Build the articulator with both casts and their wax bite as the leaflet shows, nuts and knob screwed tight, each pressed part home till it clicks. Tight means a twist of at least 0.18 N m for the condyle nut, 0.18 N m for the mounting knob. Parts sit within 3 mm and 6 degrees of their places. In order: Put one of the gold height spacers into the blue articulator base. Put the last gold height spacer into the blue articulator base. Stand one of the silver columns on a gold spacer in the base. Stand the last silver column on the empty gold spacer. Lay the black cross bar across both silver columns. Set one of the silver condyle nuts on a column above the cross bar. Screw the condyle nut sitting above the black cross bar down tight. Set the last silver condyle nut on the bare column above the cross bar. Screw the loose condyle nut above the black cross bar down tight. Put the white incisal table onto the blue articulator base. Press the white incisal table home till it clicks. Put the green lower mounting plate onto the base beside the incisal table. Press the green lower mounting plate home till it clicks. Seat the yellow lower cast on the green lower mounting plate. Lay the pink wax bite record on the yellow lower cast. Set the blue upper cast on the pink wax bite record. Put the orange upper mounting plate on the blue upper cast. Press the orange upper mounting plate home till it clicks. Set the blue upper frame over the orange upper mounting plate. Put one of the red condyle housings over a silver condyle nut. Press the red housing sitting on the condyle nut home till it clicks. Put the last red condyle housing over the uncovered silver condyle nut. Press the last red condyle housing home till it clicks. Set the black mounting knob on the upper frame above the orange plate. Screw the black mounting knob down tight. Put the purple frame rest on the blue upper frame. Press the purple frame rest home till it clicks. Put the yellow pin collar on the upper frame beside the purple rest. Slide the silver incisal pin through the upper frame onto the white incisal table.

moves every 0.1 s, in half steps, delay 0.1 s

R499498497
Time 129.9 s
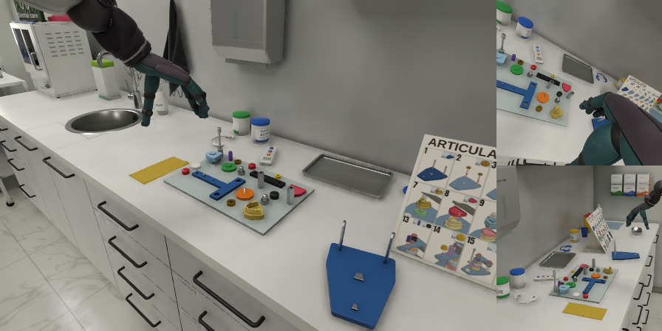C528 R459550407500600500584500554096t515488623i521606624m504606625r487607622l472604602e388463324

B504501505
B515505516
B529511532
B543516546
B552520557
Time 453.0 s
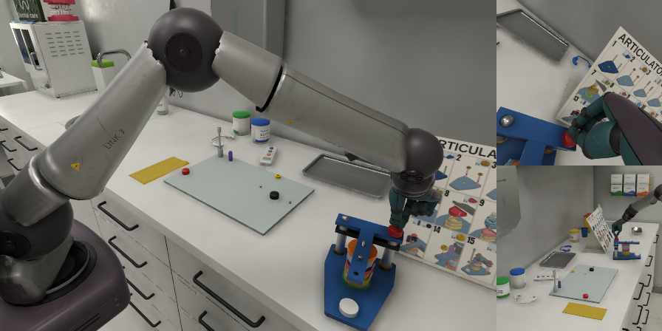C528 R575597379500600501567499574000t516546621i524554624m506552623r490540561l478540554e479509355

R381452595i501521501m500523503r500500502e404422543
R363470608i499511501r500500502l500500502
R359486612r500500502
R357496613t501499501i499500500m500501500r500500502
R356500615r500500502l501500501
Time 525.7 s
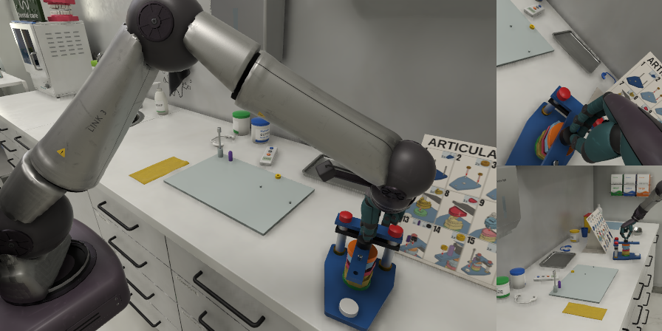C528 R558599369500600500541500591000t516541623i523555625m506555625r490540564l478539558e474505357

R499508499500594500500t499497502i501501501m500501501r500500502l500500502e445466544
R497506497499624501500t499495502r500500502l500500502e428462567
R497506497499632501500t500496501i500503501m500501501l500499502
R497508497499622499500t501503499i500499500m500498499r500500499l501500499
R497508497499610499500t502505498i500499499m500497498r500500497l501500497
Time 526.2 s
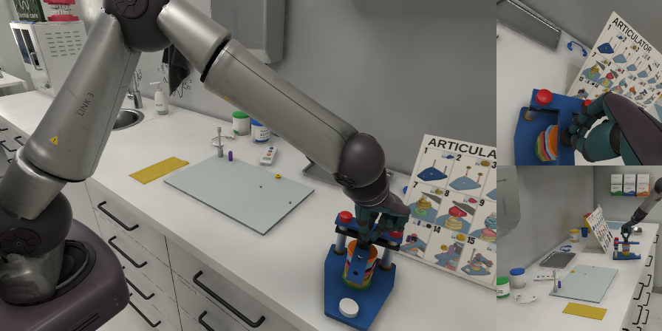C528 R558599369499600500590501544000t514541623i523553624m506555625r490541565l479539559e463499368

R497506497499596499500t502504499i500499500m500498499
R497506497499590499500t501501500i500501500r500500497l500500497e460554642
R497506497499584499500r500500497
R497506497497584500500t501499501i500502501m500500501l500501498
R499506499497588500500m500501501r500501498
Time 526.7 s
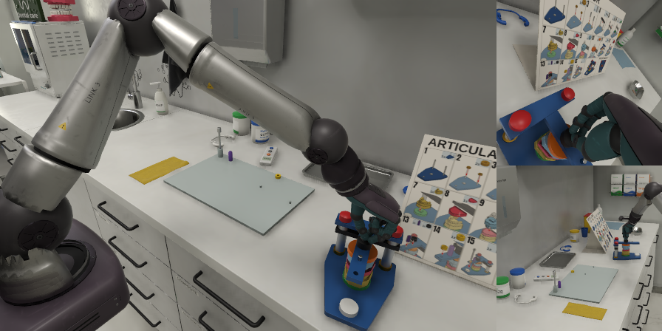C528 R558599369500600501600500490000t515543622i523553624m506554624r490540561l479539555e456504387

R497506500497596500500t501498501i500502501r500501499
R497508500497610500500t501498501r500501501l500500501e494680634
R497508500497626500500t501497501m500501500r500500502
R500508500497638500500l500499502
R500508500497636500500i501502501r500499502
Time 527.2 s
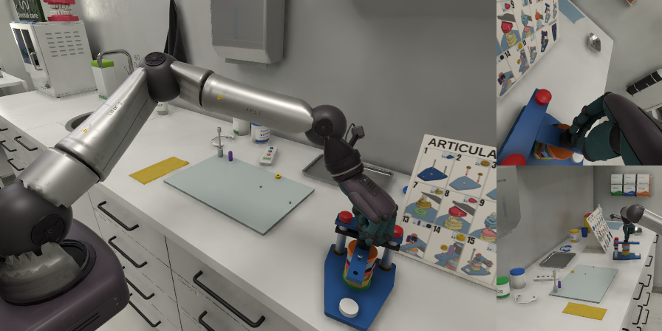C528 R558599369499600501564501423000t513542623i523553624m506555625r490541562l478540556e455538415

R499508499496602498500
Rl501500501
R497508497497528500500i500503501
Rr500500501
Rl500500501
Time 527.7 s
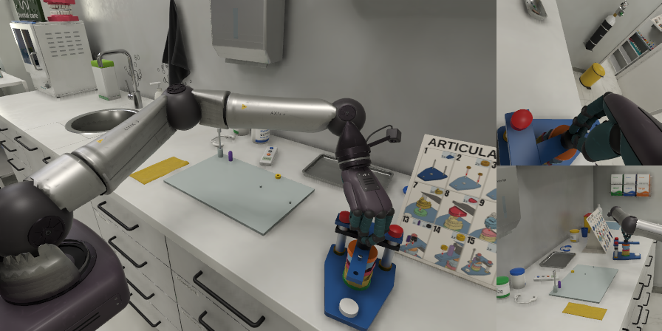C528 R558599369500600499524499403000t513541623i523553625m506555625r490540563l479539557e461548415

hold
Rt503497501
R499506499
R499498499t503496501i501503501m500501501r500500501l500500501
R500490500501490501500t502495501i501504501m500502501r500500502e494496502
R500486500501454501500t502494501m500503500l500500502e471472510
R500486497500414500500i500503500e447436510
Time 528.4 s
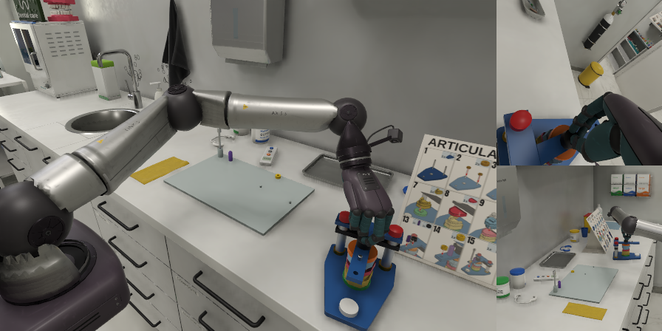C528 R558599369500600499525499403002t515539624i524556625m506556625r490540565l479539558e462548415

R497488497500382500500e437392495
R497492497500370497500i500501500e446354463
R497494497499366499500e467326417
R497496497500370497500t500501500
R497498497499374499500t500505499i500498499m500499500l500500499
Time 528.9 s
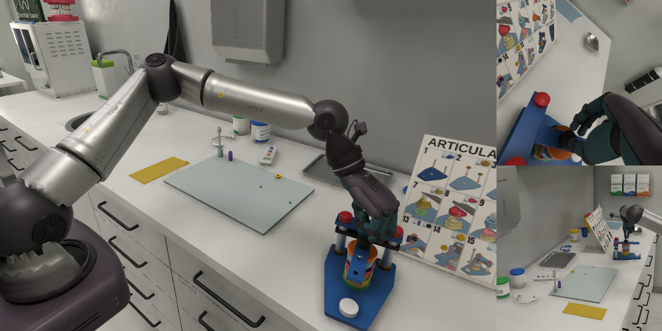C528 R558597369499600501581501441008t515535624i524559626m506558625r490540566l478539560e453528412

R496498498500378497500t500502500i500498500m500498501l501500500e529346301
R499496501500378497500t500504499i499497499m500498499l500500499
R499492501502376496500t500498500i500501500m500501500l501500500e547426319
R501490501503370495500t500504499i500498499m500498499e557466348
R503492500503366495500t501509498i499496499m500496499r500500497l500500498
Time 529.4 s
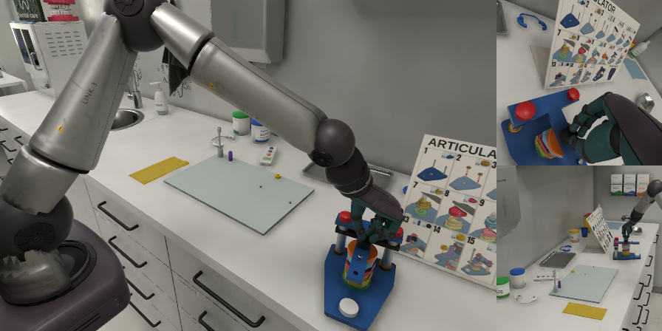C528 R557598369497600499598503519002t515539624i523556625m506557624r490540566l479539559e458501378

R503496500504362496500t501513496i499494498m500493498l500500497
R501500499504366496500t499496501i500503501m500502501r500500501l500500501
R499506496504400499500t499493502i501502501m500503501l500500502
R496514496504448499500m500503501
R496514496503518500500
